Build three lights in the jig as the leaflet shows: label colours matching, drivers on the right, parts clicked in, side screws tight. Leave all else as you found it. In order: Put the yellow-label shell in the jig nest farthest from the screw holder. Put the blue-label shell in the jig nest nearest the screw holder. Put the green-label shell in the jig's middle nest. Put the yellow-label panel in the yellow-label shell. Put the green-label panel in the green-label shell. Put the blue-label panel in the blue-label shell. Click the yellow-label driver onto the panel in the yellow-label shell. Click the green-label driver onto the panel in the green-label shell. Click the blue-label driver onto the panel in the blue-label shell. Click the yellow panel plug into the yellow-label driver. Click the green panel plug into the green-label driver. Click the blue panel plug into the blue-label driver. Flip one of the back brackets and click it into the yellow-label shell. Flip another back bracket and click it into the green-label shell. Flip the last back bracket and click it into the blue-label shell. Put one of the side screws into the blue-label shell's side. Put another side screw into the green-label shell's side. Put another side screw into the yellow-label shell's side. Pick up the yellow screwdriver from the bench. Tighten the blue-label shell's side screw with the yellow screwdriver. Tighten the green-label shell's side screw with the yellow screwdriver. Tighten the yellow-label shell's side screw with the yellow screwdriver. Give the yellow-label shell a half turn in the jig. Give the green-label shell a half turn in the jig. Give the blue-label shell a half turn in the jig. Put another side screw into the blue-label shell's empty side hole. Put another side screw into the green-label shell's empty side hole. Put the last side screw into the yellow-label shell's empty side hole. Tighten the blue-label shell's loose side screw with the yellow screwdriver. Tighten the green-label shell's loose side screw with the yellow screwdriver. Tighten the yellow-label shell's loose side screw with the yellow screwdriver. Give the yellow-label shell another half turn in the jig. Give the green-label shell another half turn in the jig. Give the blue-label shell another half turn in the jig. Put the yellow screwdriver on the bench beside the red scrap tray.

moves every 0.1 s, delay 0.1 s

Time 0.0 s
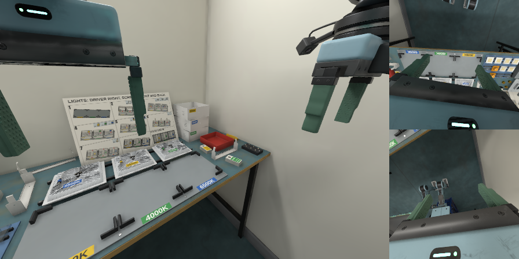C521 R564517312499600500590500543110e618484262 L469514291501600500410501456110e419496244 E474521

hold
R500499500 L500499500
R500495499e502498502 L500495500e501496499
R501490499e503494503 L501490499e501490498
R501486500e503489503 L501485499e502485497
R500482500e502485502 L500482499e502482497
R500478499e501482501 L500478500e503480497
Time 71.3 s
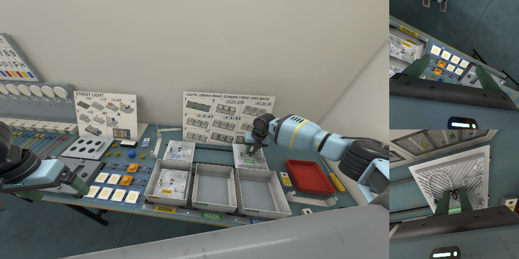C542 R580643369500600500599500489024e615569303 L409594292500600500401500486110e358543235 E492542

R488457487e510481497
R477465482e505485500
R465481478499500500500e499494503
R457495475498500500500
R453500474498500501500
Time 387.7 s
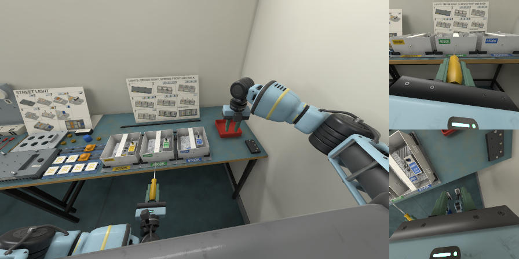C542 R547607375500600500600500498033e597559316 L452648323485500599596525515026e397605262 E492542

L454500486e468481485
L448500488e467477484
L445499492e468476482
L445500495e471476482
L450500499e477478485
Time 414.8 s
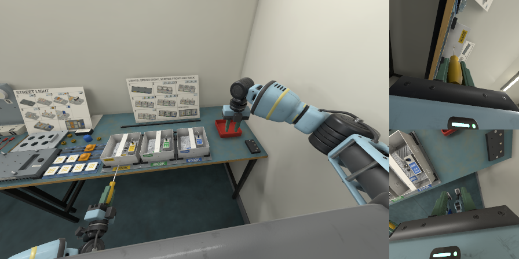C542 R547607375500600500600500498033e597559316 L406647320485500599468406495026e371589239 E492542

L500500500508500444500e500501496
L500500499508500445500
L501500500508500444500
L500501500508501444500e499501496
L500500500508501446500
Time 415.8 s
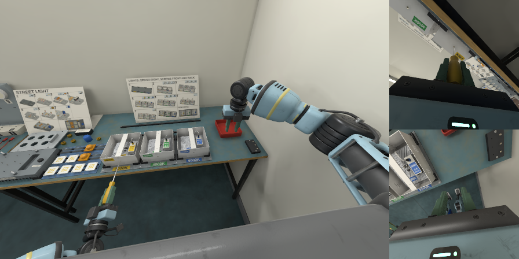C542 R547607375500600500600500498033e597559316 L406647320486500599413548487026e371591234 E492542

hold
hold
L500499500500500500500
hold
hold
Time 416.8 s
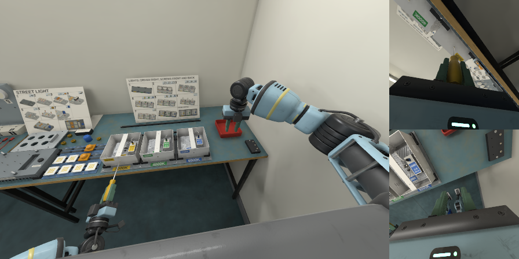C542 R547607375500600500600500498033e597559316 L405647323486500599417554488026e371591236 E492542

L499500506
L499500505
L499500504
L499499504
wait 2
L500500501
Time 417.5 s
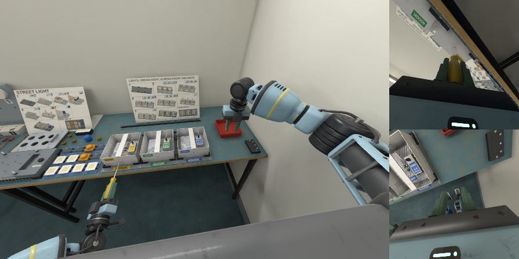C542 R547607375500600500600500498033e597559317 L405647325486500599417554488026e372591237 E492542

L500500498
hold
L500500499
L500500503
L500500505
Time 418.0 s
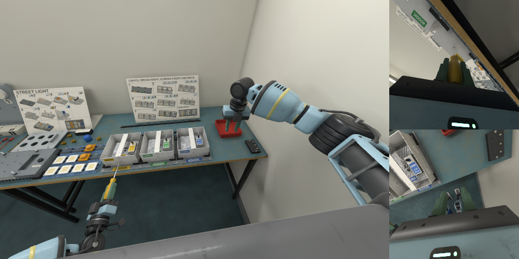C542 R547607375500600500600500498033e597559316 L405647324486500599417554488026e372591236 E492542

L500500505
hold
hold
L499500504496500524500
L499500505493500549500e499496507
L499500505491500559500e499495509
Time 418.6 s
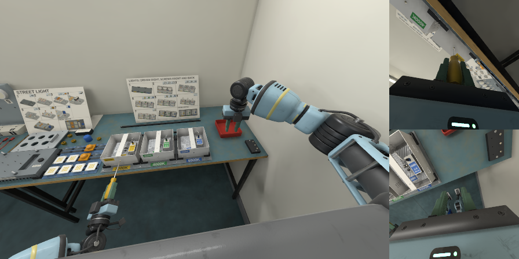C542 R547607375500600500600500498033e597559317 L405647325485500599410542487026e372592237 E492542

L499499505491500560500e499496507
L499499505491500560500e499496506
L499499505491500560500e500497507
L499499505491500560500e500497507
L499499505491500560500e500497507
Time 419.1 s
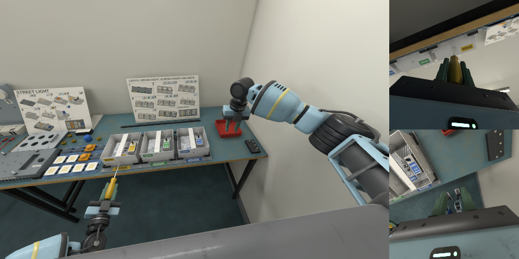C542 R547607375500600500600500498033e597559317 L405647325485500599430429490026e372590241 E492542

L499500505491500561500e501497508
L499500505492500560500e501497508
L499499505492500560500e500497508
L500499505491500560500e500497508
L500499505492499560500e501497508
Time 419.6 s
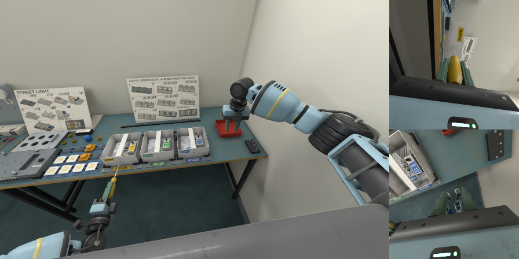C542 R547607375500600500600500498033e597559317 L405647325485500599523403503026e372588244 E492542

L500499505492500560500e501497508
L499499505492500560500e500496508
L499499505492500560500e500496509
L500499505492500560500e501496509
L500498505492500561500e501496508
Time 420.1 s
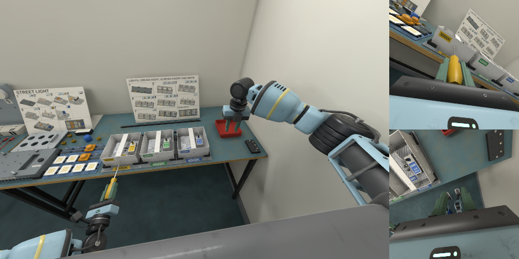C542 R547607375500600500600500498033e597559317 L405647325485500599596478515026e372587247 E492542

L500498505492500560500e501495509
L500499505492501560500e501495509
L500499505492501560500e501495509
L500499505492500561500e502495510
L500499505492500560500e502495511
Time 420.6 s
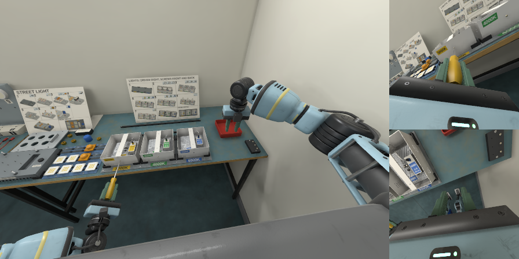C542 R547607375500600500600500498033e597559317 L405647325485500599561578509026e372585251 E492542

L500499505492501560500e501494510
L500499505492501560500e501494510
L500498504492501556500e502494510
L501498501495500535500
L502499496499501510500
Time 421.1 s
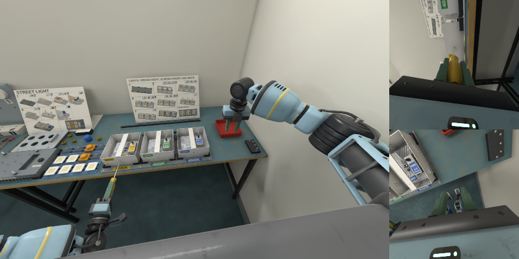C542 R547607375500600500600500498033e597559317 L405647325485500599459591494026e373583256 E492542

L502501490504501480500
L501502487506500457500
L501501491507500447500e497504490
L500500497508500444500e498503493
L500499500508500444500
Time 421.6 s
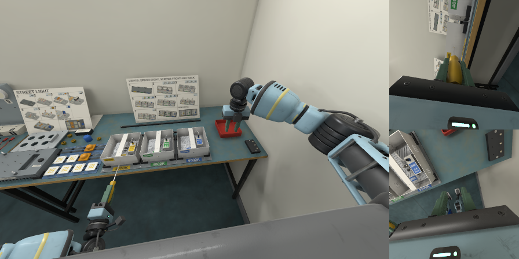C542 R547607375500600500600500498033e597559317 L406647321486500599500600500026e372584252 E492542

L499499500508500444500
L500500499508500445500e499503494
L500500499508500445500
L500500500508500444500
L499499500508500444500e499502494
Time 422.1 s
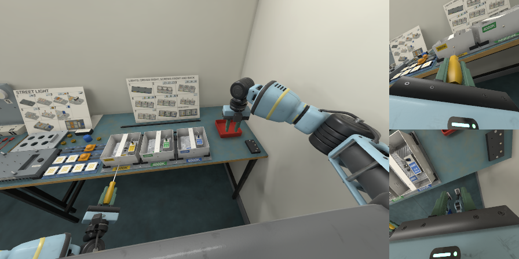C542 R547607375500600500600500498033e597559316 L406647320485499599591540514026e372586246 E492542

L500500500508500444500
L500500500508500445500
L500500500507500445500e499501494
L500500500507501444500
L500500500508500444500
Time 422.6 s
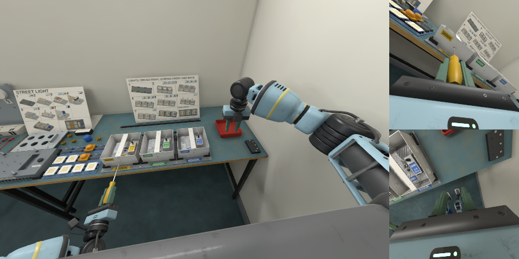C542 R547607375500600500600500498033e597559316 L406647320485500599585449513026e371587244 E492542

L499500500508500445500e500502495
L500500500508500445500
L500500500508500444500
L500501499508500444500e499501496
L499500500508500444500
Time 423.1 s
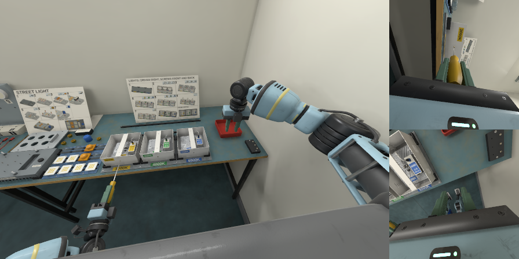C542 R547607375500600500600500498033e597559316 L406647320485500599498400500026e371589241 E492542

L500499500507500444500
L500500500507501444500e499501495
L501500500508500445500
L501500500508500445500
L501499500508500444500e500501496
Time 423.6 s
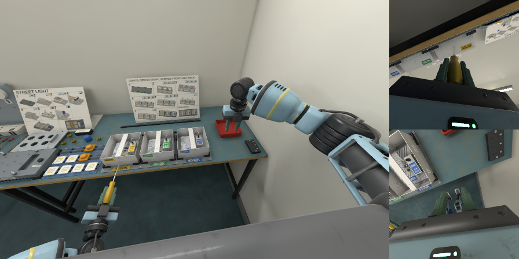C542 R547607375500600500600500498033e597559316 L406647320485501599413452487026e371589238 E492542

L500500500508500446500
L500500500507500453500
L500501500505500462500
L500499500504500475500e500499500
L500499500502500485500
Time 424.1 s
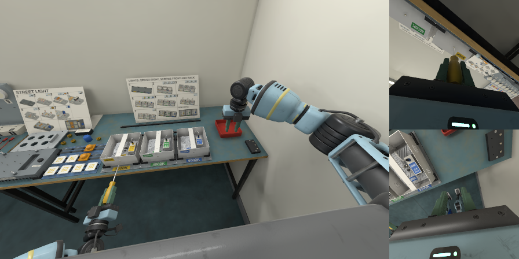C542 R547607375500600500600500498033e597559316 L406647320485501599410541486026e371591235 E492542

L500500500501500493500
hold
L500500500
hold
hold
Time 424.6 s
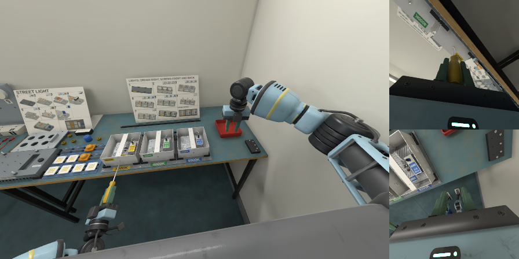C542 R547607375500600500600500498033e597559317 L406647321485501599416553487026e371591236 E492542

hold
L499499505
L498499510
L499499510
L499500507
L499500506
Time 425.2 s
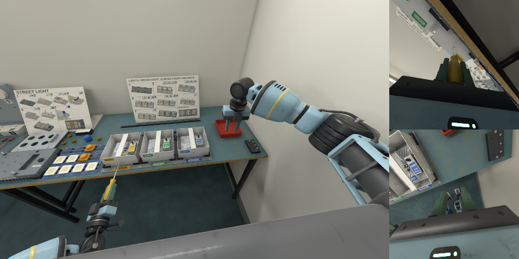C542 R547607375500600500600500498033e597559316 L405647324485500599416553487026e372591237 E492542

L499499506
L499499505
hold
hold
L499500504497500523500
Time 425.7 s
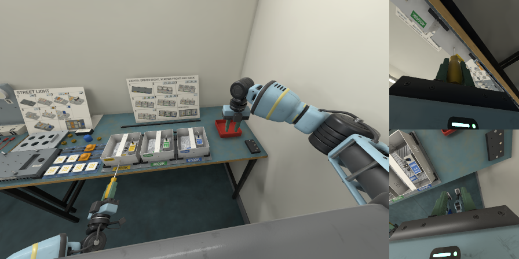C542 R547607375500600500600500498033e597559317 L405647325485501599416553487026e372591238 E492542

L499500504494500546500e499497507
L499499504492500556500e499496509
L499499505492500557500e499496507
L499499505492500557500e500496506
L499499505492500557500e500497507
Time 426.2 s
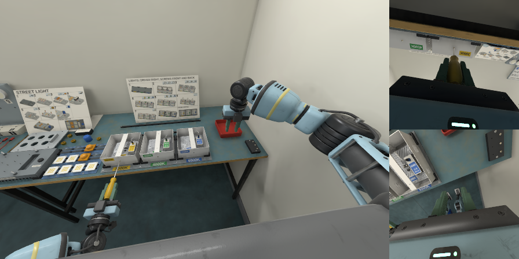C542 R547607375500600500600500498033e597559317 L405647325485500599403481486026e372590240 E492542

L500499505492500556500e500497507
L500499505492500557500e500497507
L500499505492500557500e500497507
L499499505492500557500e500497507
L500499504492500557500e501497507
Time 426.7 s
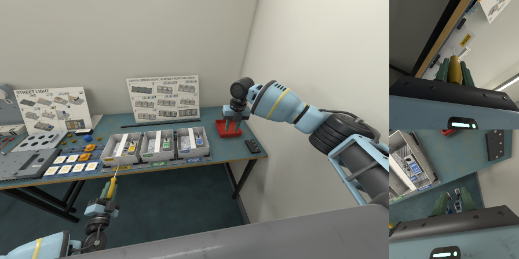C542 R547607375500600500600500498033e597559317 L405647325485500599479402497026e372588244 E492542

L500499504492500557500e501496508
L500499504492500557500e501497508
L500500504492500557500e501498508
L500499503492500557500e501497507
L499499503492500557500
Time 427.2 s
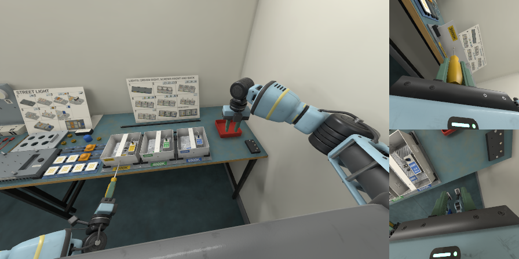C542 R547607375500600500600500498033e597559317 L405647325485500599567426510026e372587246 E492542

L499499503492500557500
L500500503492500558500e501497510
L500499503492500559500
L499499502493500555500
L499499499495500535500
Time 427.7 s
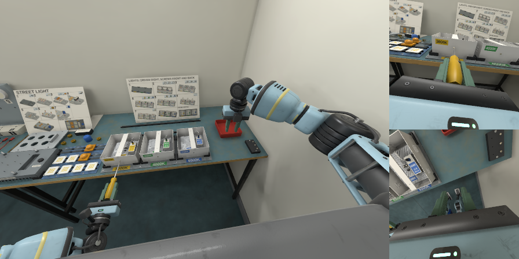C542 R547607375500600499600500498033e597559316 L405647325485500599597521515027e372586250 E492542

L501500494498500514500
L501501487e499499498
L501502483500500501500
L501501490
hold
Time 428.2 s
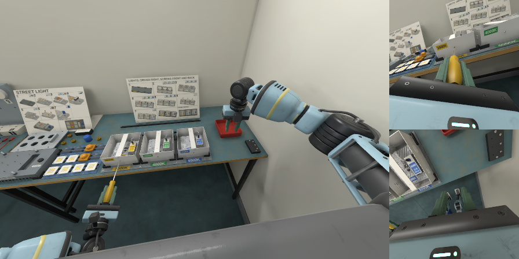C542 R547607375500600500600500498033e597559316 L405647320485499599585551513026e372585249 E492542

L500500500
hold
hold
hold
L501487495500500499500
L501472491500501497500
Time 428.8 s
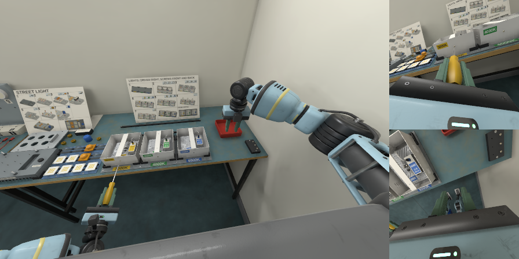C542 R547607375500600500600500498033e597559316 L406647319485500599585551513026e372585249 E492542

L500460495501503491500
L499454502501505485500
L498451506501507481500e481464479
L498450506501507480500e484464476
L498451506501507481500e487467473
